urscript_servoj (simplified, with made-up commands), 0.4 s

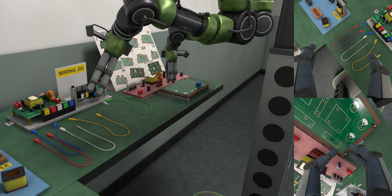R joints -42 -8 99 -38 -87 -94, 376 -43 79, -1 3 -100, -73 68 3, 29, tips 0 -24 145, 12 23 147, -12 23 146. L joints 70 -21 128 45 -95 64, 282 489 214, 30 40 -87, 73 -68 -6, 126, tips 0 75 145, 12 -74 147, -12 -74 147. Torso joints 837. Base. Camera -206 908 418, 56 -74 -37, -80 -60 1
right: servoj([-0.7263, -0.1371, 1.7241, -0.6636, -1.5132, -1.6436])
right: rq_move(195)
right: set_thumb([0.000, -0.024, 0.145])
right: set_index([0.012, 0.023, 0.147])
right: set_middle([-0.012, 0.023, 0.146])
left: servoj([1.2222, -0.3651, 2.2257, 0.7827, -1.6562, 1.1227])
left: rq_move(0)
left: set_thumb([0.000, 0.075, 0.145])
left: set_index([0.012, -0.074, 0.147])
left: set_middle([-0.012, -0.074, 0.147])
set_torso([0.837])
set_base([0.000, 0.000, 0.0000])

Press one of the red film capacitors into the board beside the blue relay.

right: servoj([-0.7661, 0.1062, 1.4315, -0.5568, -1.0871, -2.1711])
right: rq_move(193)
right: set_index([0.012, 0.022, 0.146])
right: set_middle([-0.012, 0.023, 0.147])
